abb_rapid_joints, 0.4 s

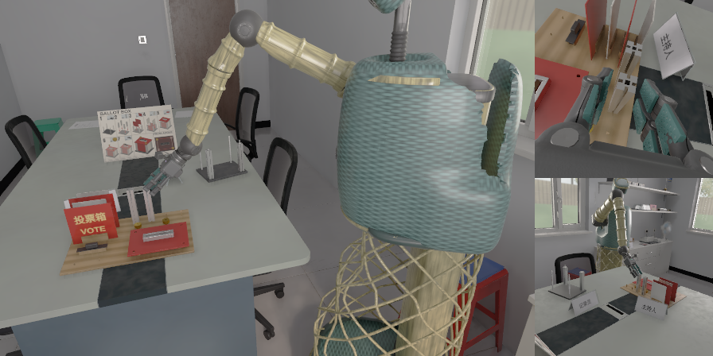R joints 123 -9 2 96 -42 27 -153, 917 -34 157, 65 38 -66, 49 -87 -1, 41. Torso joints 681. Base. Camera 115 1123 780, 25 -88 -41, -97 -26 -3
MoveAbsJ [122.6,-9.5,2.0,96.0,-41.7,27.5,-152.6], vmax, fine, tool0;
g_MoveTo 40.6;
Set_torso [680.6];
Set_base [0.0,0.0,0.0];

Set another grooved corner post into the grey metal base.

MoveAbsJ [119.4,-10.2,1.9,91.7,-41.8,26.4,-151.9], vmax, fine, tool0;
